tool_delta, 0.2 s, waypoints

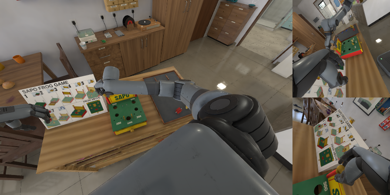R -273 545 420, -1 100 0, -90 -1 43, 35, tips 16 21 124, 26 71 124, 6 73 124, -13 41 62. L -468 439 176, 1 100 -1, -73 0 -68, 35, tips 17 -21 123, 26 -72 125, 6 -73 124, -15 -73 121. Base. Head -33 54. Camera 1596, 0 81 59, 100 0 0

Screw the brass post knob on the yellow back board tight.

R499501499500500450499t500501500i500500500m500499500r500499505 L499500500t500500500i500500500m500500500r500500500 E500500
